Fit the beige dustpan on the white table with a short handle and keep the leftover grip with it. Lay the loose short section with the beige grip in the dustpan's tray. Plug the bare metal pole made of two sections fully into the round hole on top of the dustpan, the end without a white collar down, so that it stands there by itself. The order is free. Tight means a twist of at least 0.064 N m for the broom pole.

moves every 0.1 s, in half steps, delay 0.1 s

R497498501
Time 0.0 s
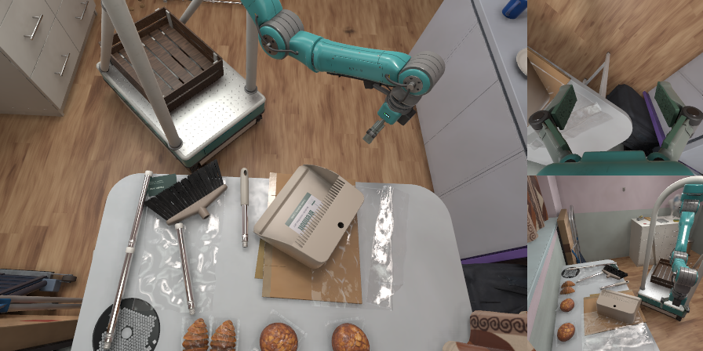C567 R594685364500600500572500570096

R490496497499500497500
R479494489496500495500
R459490479491502491500
R440488469487502486500
R423486458481504484500
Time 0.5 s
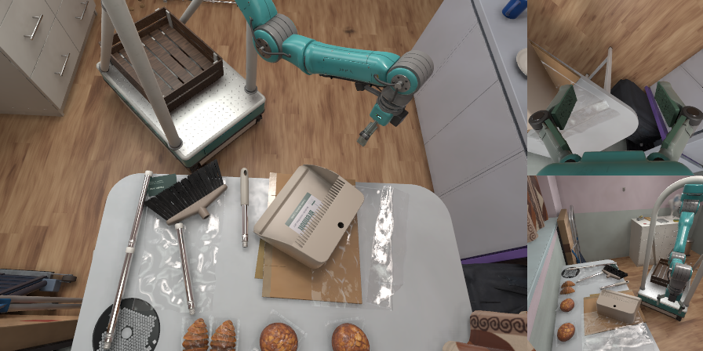C567 R586684359507600494573499569096

R413486451478508482500
R408486448475512483500
R403488448477516484500
R403490448476518485500
R404492446477516488500
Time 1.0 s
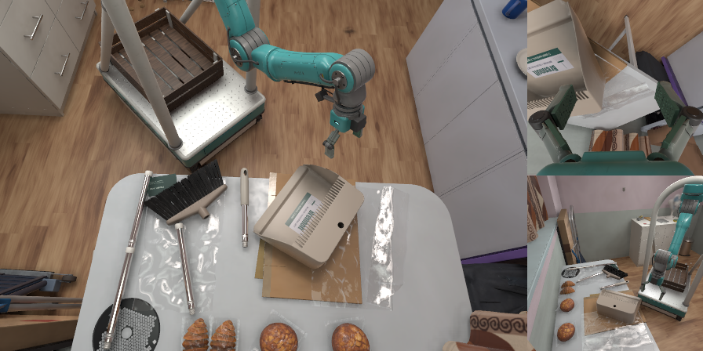C567 R561681345521593470580501560096

R404494446479516489500
R403496448479518489500
R405496449480518492500
R405498449480516494500
R403500448482516495500
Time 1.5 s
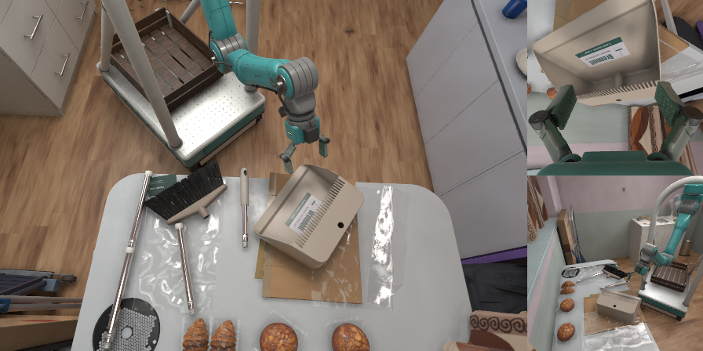C567 R534680330522584450589504546096

R402500450484518496500
R402500450486518497500
R402500450488516496500
R402502450490516497500
R404502450491516500500
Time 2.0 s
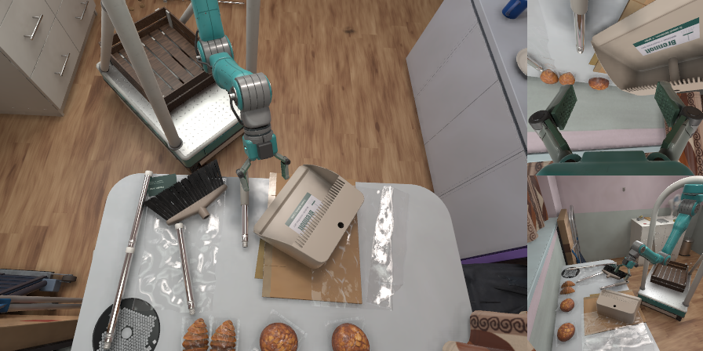C567 R507681315517576437595505531096

R404502450493516501500
R404502450496516500500
R404504450498516499500
R404506450500516500460
R404508450501516498460
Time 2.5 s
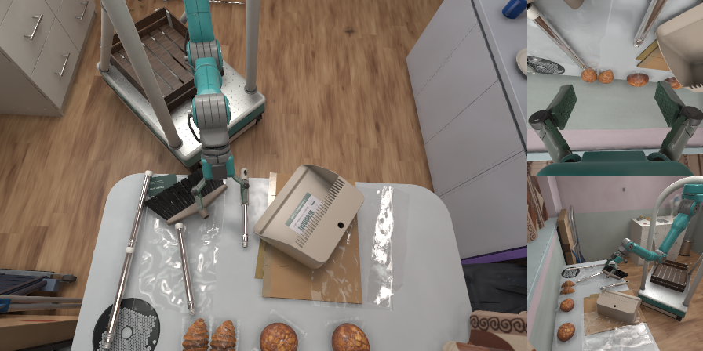C567 R480683301507574434599505516096

R403510452503516499460
R403512452505516498500
R406514451508516497460
R406516451510514498468
R405518453512514499500
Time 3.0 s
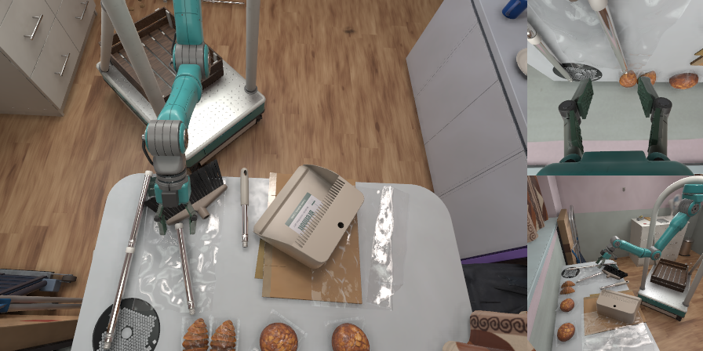C567 R454688287500578438600502502046

R407520454514514498500
R408522455517512498500
R413520460520508497500
R422518464521504498500
R440514472516502499500
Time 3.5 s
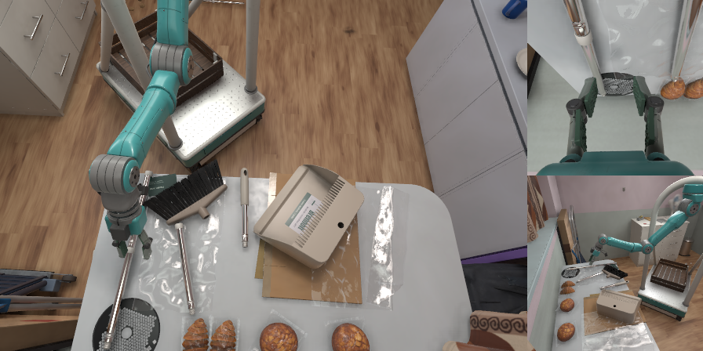C567 R429694274497588453600500494046

R458510481507500499500
R478504491503500499500
R492498498
hold
R499496502
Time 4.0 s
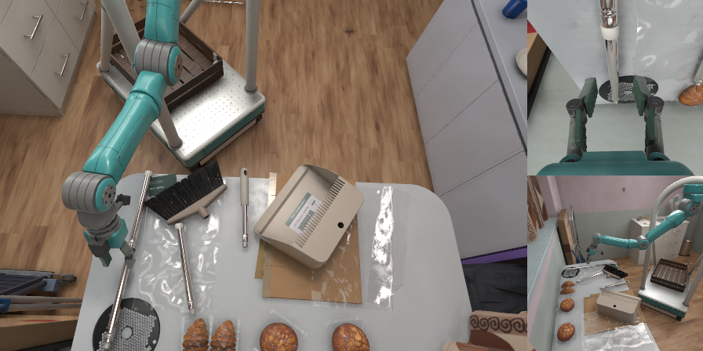C567 R423696271497590456600500493046

hold
R500502496
R498510486
R496522473
R494532459
R493540461
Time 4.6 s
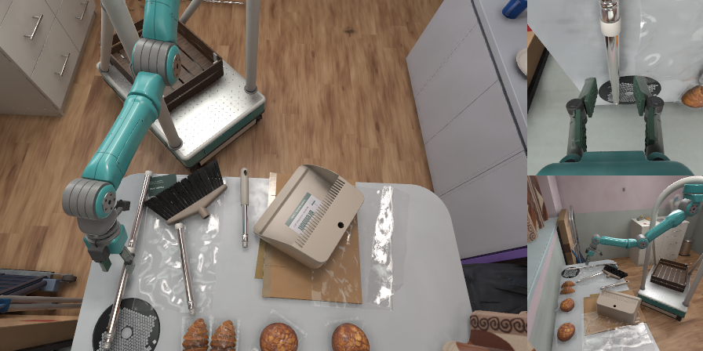C567 R423701266497590456600500493046

R496540473
R497536487
R500526496
R501514503
R501502503
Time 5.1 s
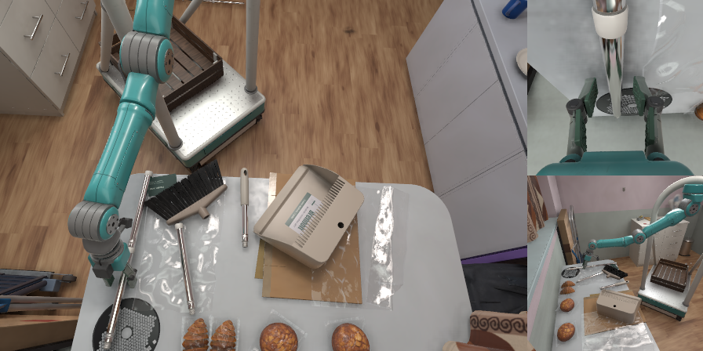C567 R422711260497590456600500493046

hold
R499496502500500500460
R499496502500500500460
R499494502500500500460
hold
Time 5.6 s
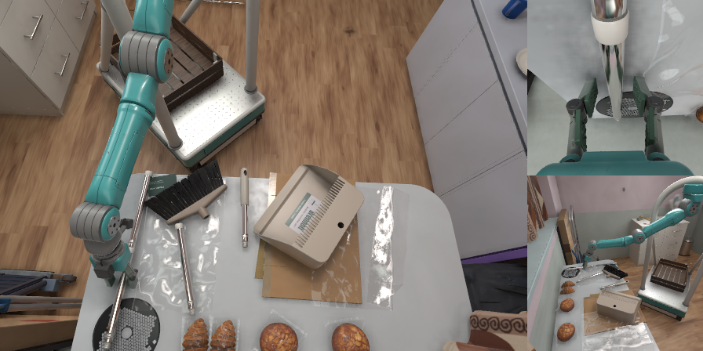C567 R422711260497590456600500493045

R501496503500500500460
hold
hold
hold
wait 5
R500494504
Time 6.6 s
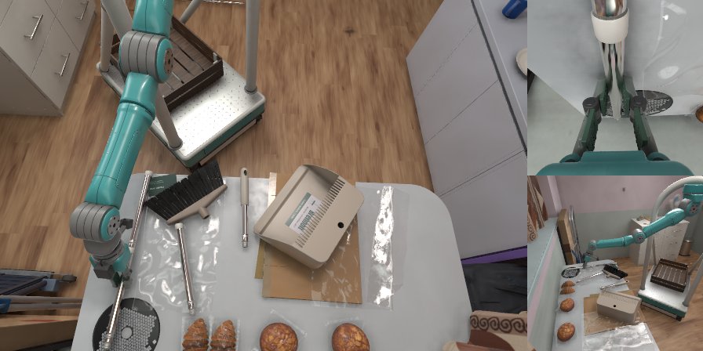C567 R422711260497590457600500494017

hold
R500494504
hold
hold
R499492502
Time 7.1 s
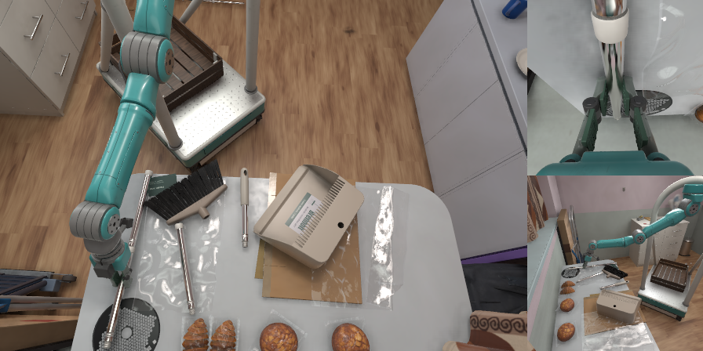C567 R422711261497590456600500494017

R499480502
R501464503
R501442503
R503422504
R512406506505504496500
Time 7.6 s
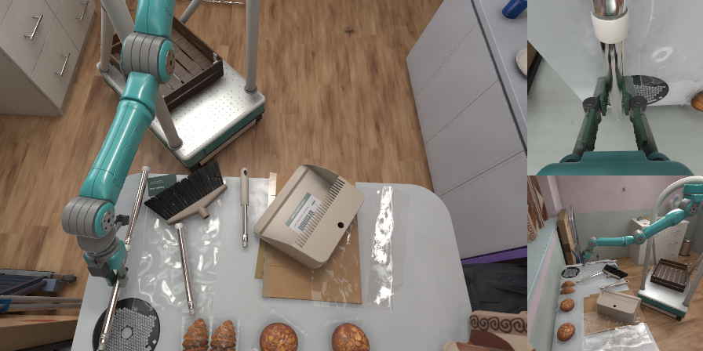C567 R422699261497590456600500493017

R525400508508510488500
R539404511514516482500
R551416515516520477500
R559430517516522477500
R562442519519522476500
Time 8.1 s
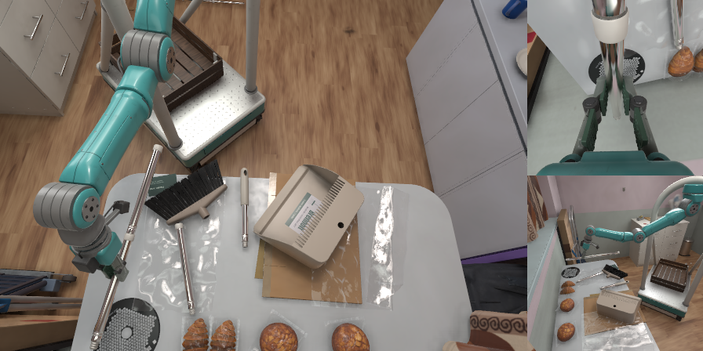C567 R433676264506594467596485477017

R566450521519522476500
R570456521517522475500
R575464521517522475500
R574468522518522473500
R578470522518522473500
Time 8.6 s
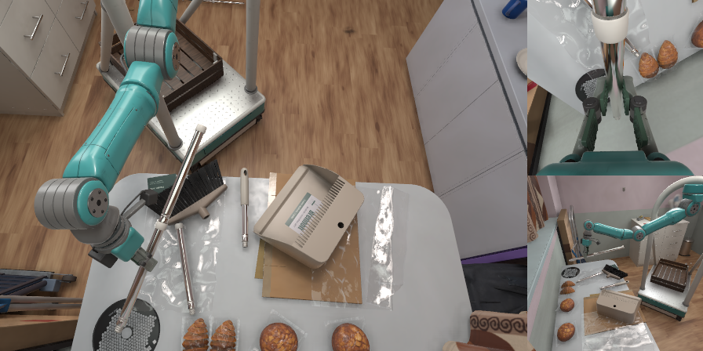C567 R452666269522595479584471454017

R578474522517522475500
R578476522517522475500
R578476522517522475500
R578476522517522475500
R576476523517522475500
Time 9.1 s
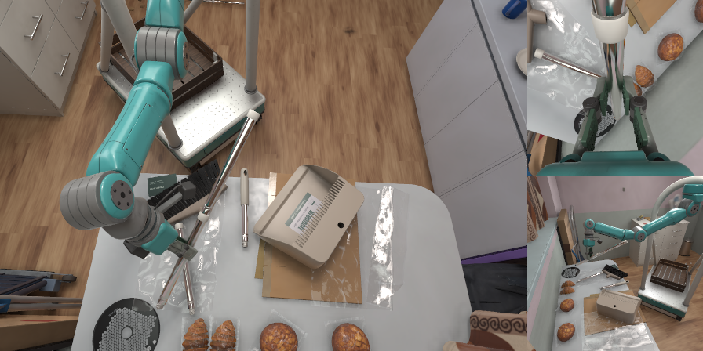C567 R474660274540591488563463432017

R576476523517522475500
R577476522517522475500
R577476522518522473500
R577476522517522475500
R577476522517522475500
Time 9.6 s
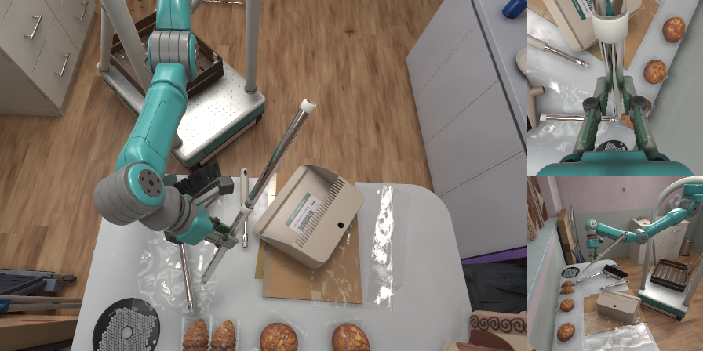C567 R495654280558581492538465414017

R577474522516522474500
R577474522516522474500
R575476521517524475500
R575476521517522475500
R575476521517522475500
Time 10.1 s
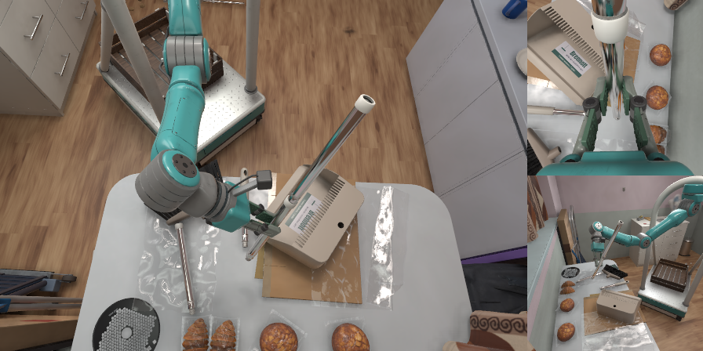C567 R517648285573567490510474404017

R577474522517522475500
R577476522515522476500
R578476520515524476500
R579478521517524475500
R587480523516520477500
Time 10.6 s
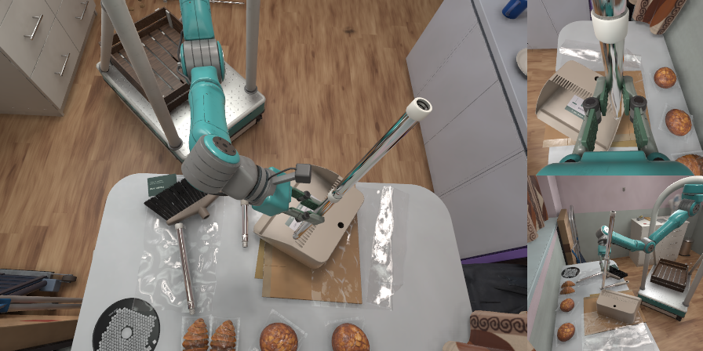C567 R539642290584552482484491402017

R593484525513518480500
R588496525507512486500
R574510522504506493500
R543520513
R514526507
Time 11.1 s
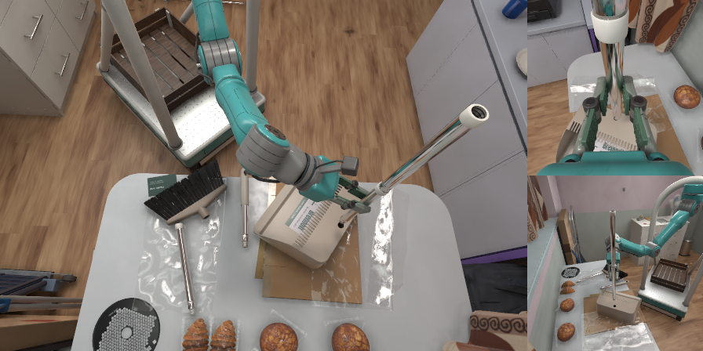C567 R559643295587544477474500403017

R499518502
hold
hold
R499496502
R499498502
R499510502
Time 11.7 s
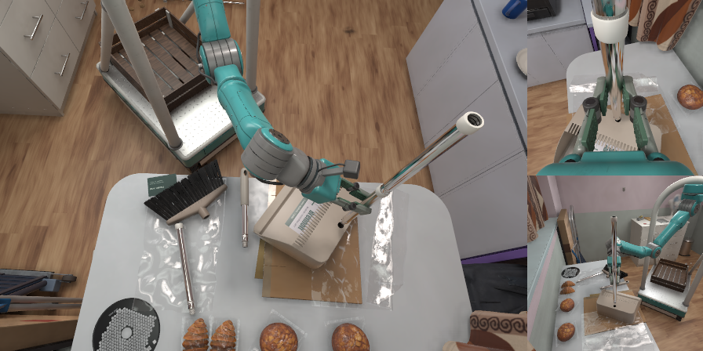C567 R560646295587544477475500403017

R500524500
R500526500
R500522500
R499518502
R499514502
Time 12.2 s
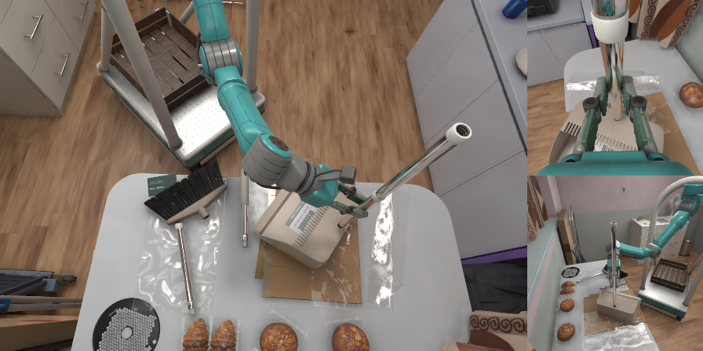C567 R560652294587544477475500403017

hold
hold
hold
R499498502500510500500
R498498504500518500500
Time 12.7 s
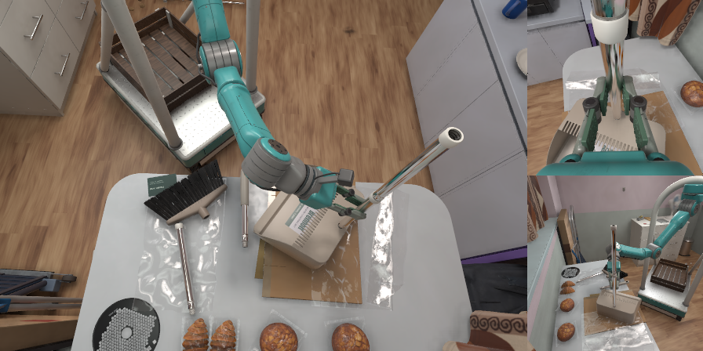C567 R560654294587544477474500404017

R500498504500524500500
R501500503500528500500
R503498504500532500500
R500498504500532500500
R500498504500532500500
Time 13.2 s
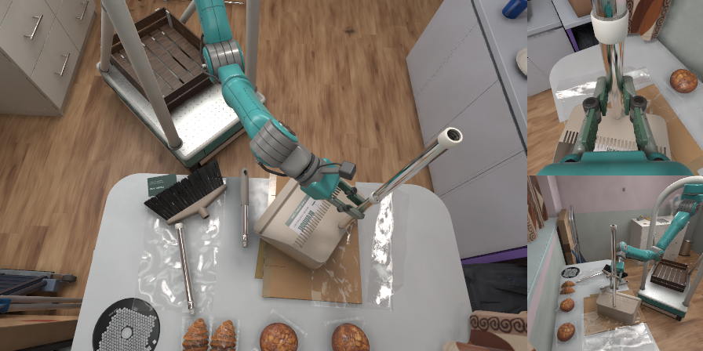C567 R560654295578544455450500413017

R500498504500532500500
R500498504500532500500
R501498503500532500500
R501498503500526500500
R501498503500520500500
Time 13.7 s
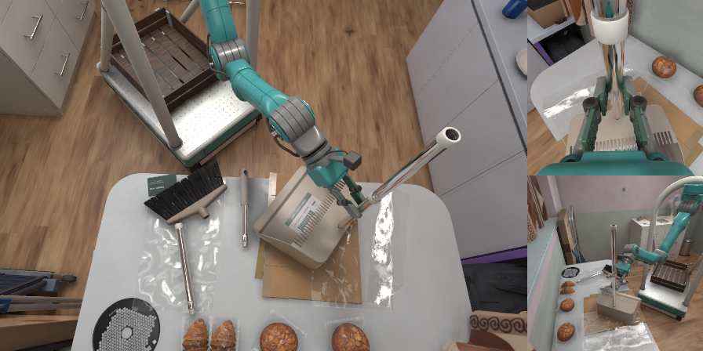C567 R560654295561544434427500432017

R501498503500512500500
hold
hold
R499498502500500500526
hold
hold
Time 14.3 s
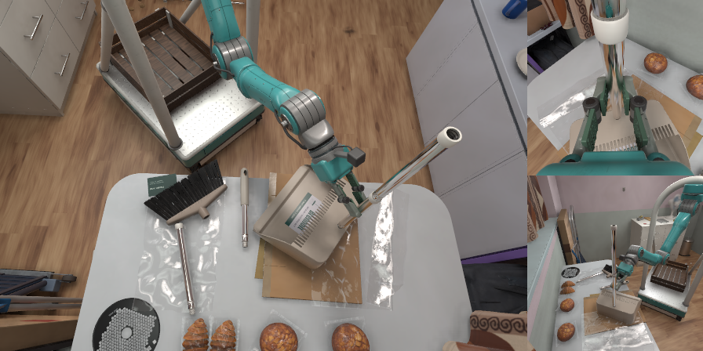C567 R560654295556544430422500437017

hold
hold
hold
R496492503500498500500
R486476513500492500500
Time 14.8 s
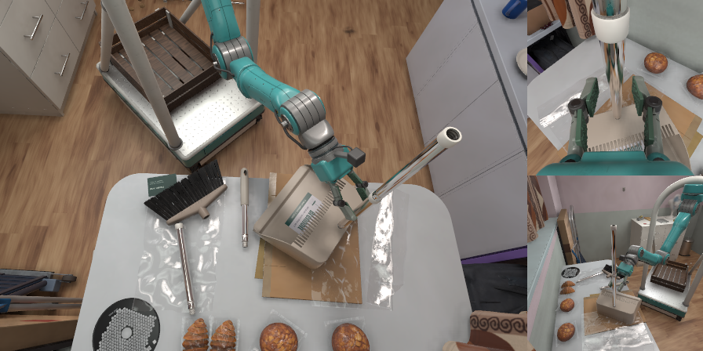C567 R560654296557544431423500437043

R476458526497486501500
R467442528486472513500
R467434526473458526500
R471436517461448536500
R480442508449442541500
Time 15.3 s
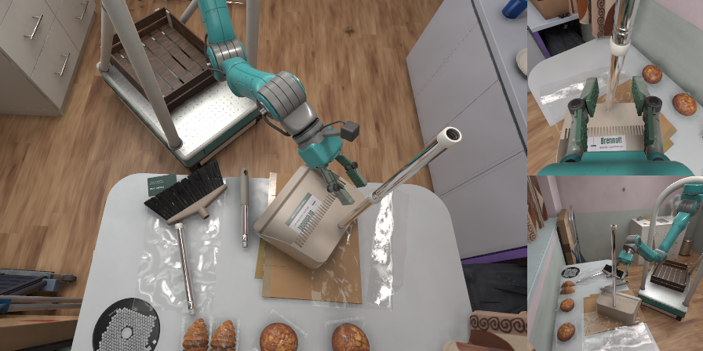C567 R553640302568544442447475419043

R485444499442440542500
R489446494440440541500
R493450492437440539500
R494452490437438535500
R496452491436438532500
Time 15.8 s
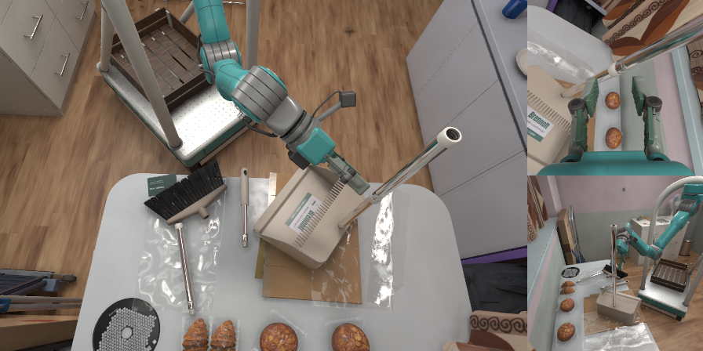C567 R550626300581544460512422439043

R496450491433440529500
R499450493431440525500
R497452492430440522500
R497452492430440518500
R497452492429440515500
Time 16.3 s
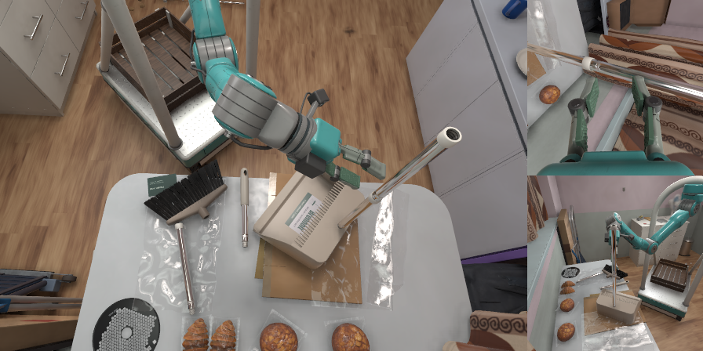C567 R550613297588543480546413515043

R499452493428440512500
R499452493427440510500
R499450493427442505500
R502450492428442501500
R505454494427440498500
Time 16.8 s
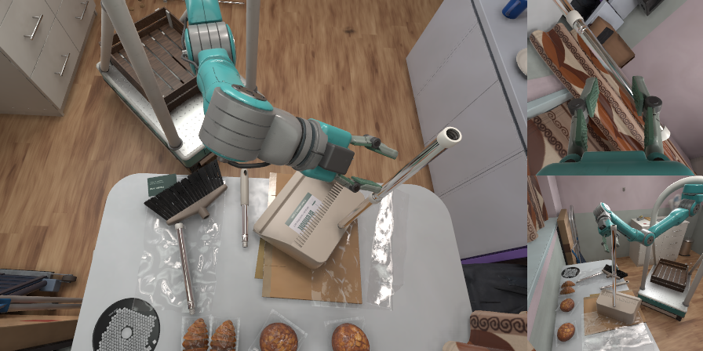C567 R550601294590544502521453585043

R509456496429440495500
R518460496438446493500
R527464500453454491500
R537476506473468495500
R540488509491482500500
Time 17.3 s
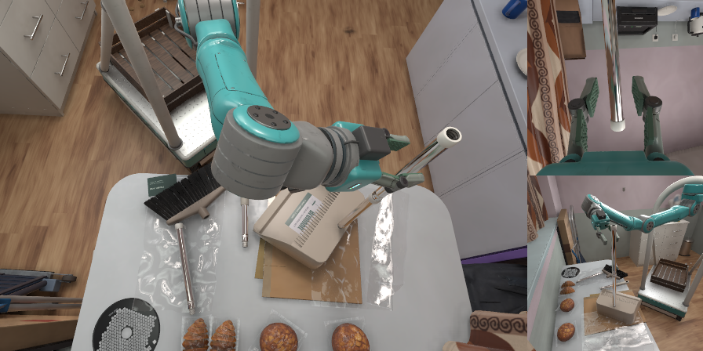C567 R556592293587543522475499597043

R535498511
R524504510500498500500
R512506506
hold
hold
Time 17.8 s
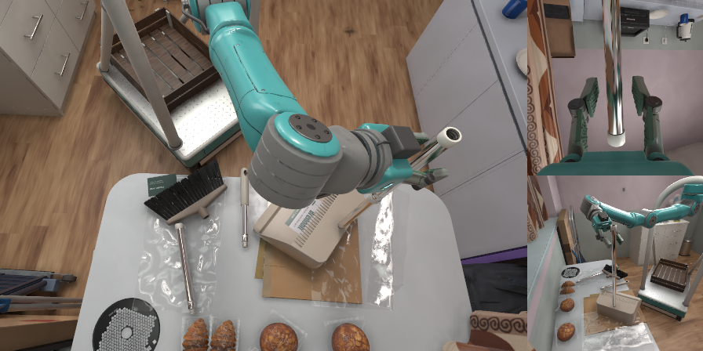C567 R562593294586544526472500596043

R498496504
hold
hold
R497498501500502500460
R497498501500502500460
R496498503500500500460
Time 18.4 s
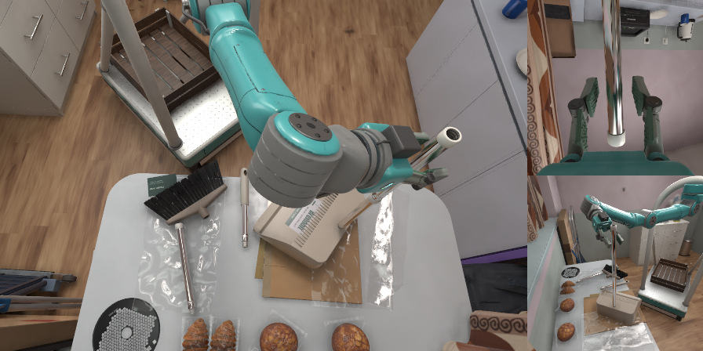C567 R562593294586544525473500596043

R498496504
hold
R500496504500500500462
hold
hold
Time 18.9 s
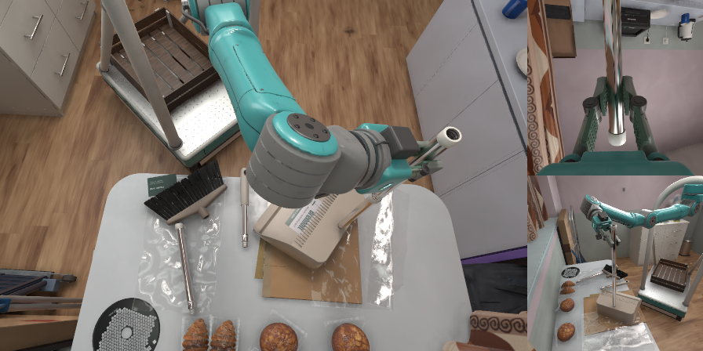C567 R562593294586544525472500596017

R499498502500502500500
R499500502498512499500
R498500504498526499500
R498500504498538499500
R500500504498546499500
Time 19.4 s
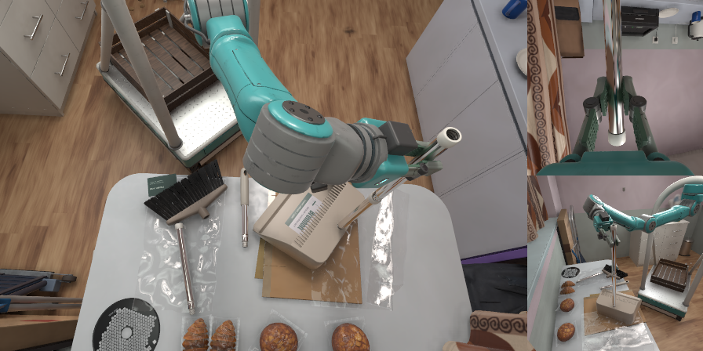C567 R562593294589544513486500599017

R500500504500550500500
R501500503501552498500
R501500503501552498500
R501500503500552500500
R501500503500552500500
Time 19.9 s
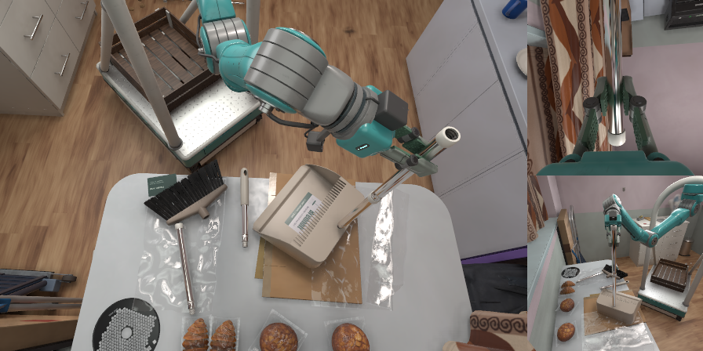C567 R561593294585544470533500594017

R501500503501552498500
R502500501501552498500
R502500501500552500500
R499500502500552500500
R499500502500552500500
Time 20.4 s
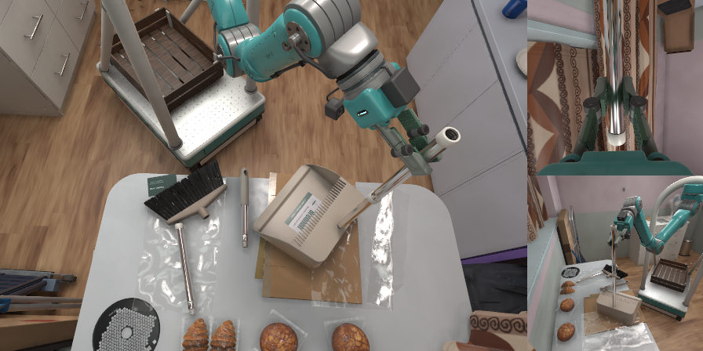C567 R561593294561543434573500568017

R499500502500552500500
R501500503500552500500
R499500502500552500500
R499500502500554500500
R499500502501554498500
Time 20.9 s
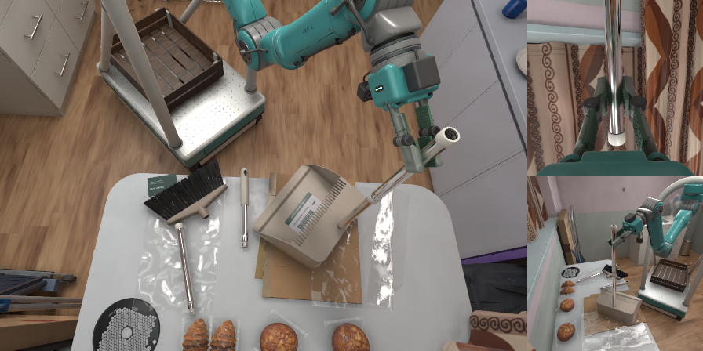C567 R561593294524543413597500526017

R501500503500552500500
R501500503500552500500
R499500502501552498500
R499500502501552498500
R499500502501552498500
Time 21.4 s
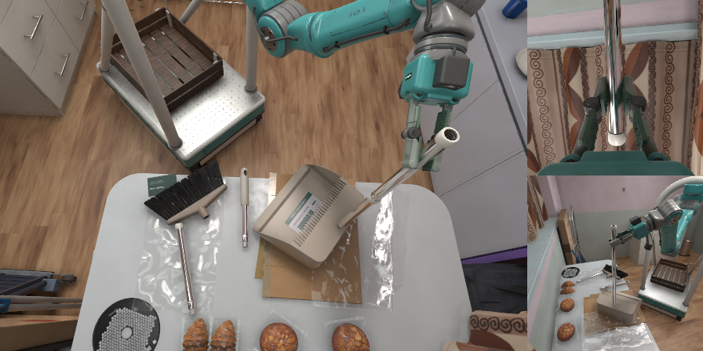C567 R561593294480543412597499478017

R499500502501552498500
R501500503501550498500
R499500502501542498500
R498500504501532498514
R498500504501518498500
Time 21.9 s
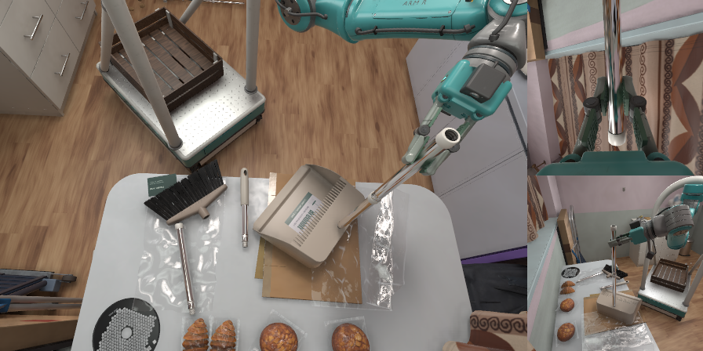C567 R561593294444544429578500438017

hold
hold
hold
hold
hold
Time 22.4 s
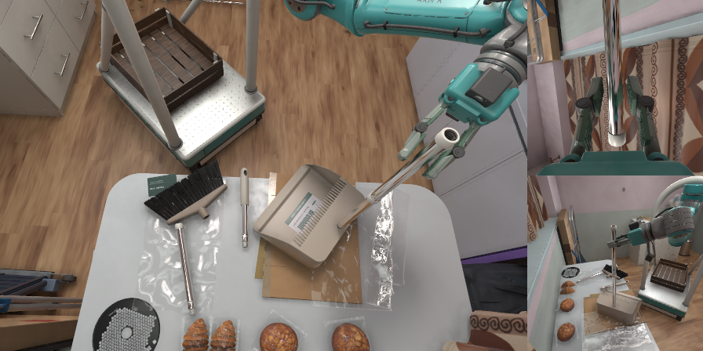C567 R561593294441544433575499434031

hold
hold
hold
R495496502
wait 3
R500496500500484500500
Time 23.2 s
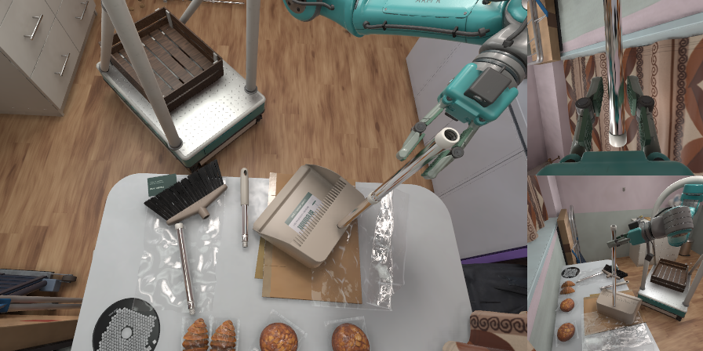C567 R561593294441544433575499434031

R500494500502466501500
R498494499499450502500
R497494501499442502500
R497498501500438500500
R497498501498434499500
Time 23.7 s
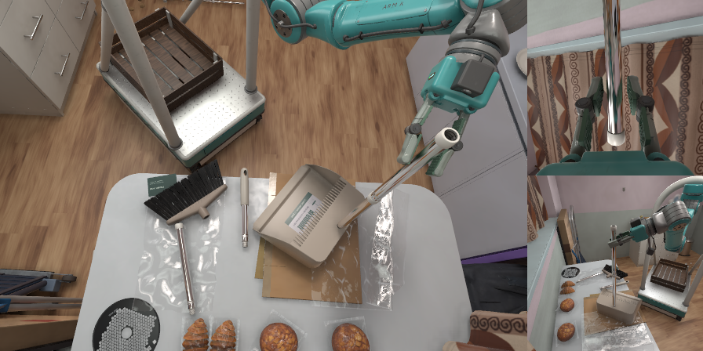C567 R561593294472545415595500469031

R500498500498434499500
R500498500500434500500
R497498501500434500500
R497496501500434500500
R500496500500432500500
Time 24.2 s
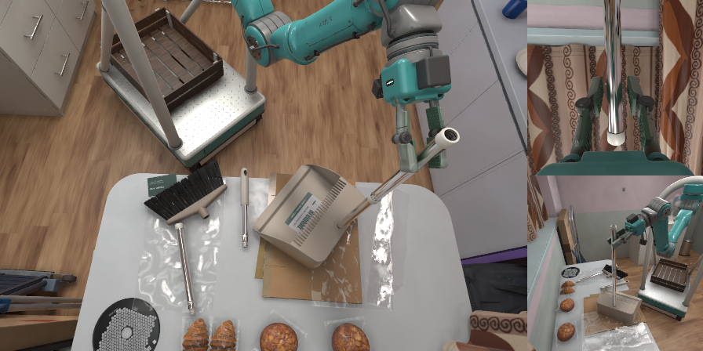C567 R561593294527544414595500531031

R500498500501432498500
R499500502501434498500
R499498502503432499500
R497498501502432501500
R497496501500432500500
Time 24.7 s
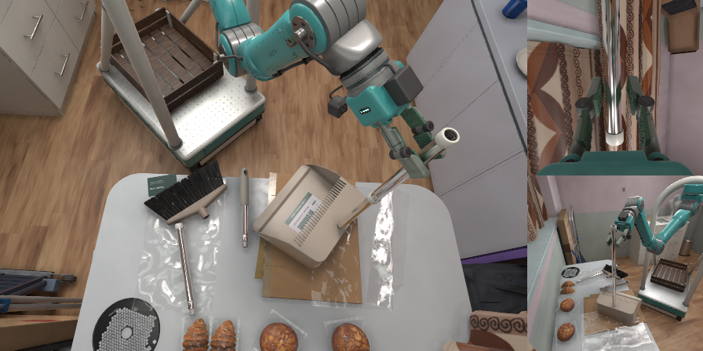C567 R562592294572544447559501581031

R499500502503432499500
R496498503503434499500
R496498503503438499500
R497496501502442501500
R498496504500450500500
